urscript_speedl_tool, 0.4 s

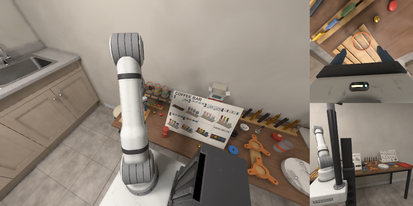R -104 660 587, 0 100 1, 59 0 -80, 96. Base. Head -66 47. Camera 757, 0 73 68, 100 0 0

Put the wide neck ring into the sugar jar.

speedl(in_tool([-0.002, 0.001, 0.024, 0.00, 0.00, 0.00]), a=5)
rq_move(34)
set_base([0.000, 0.000, 0.000])
set_head([0.00, 0.00])
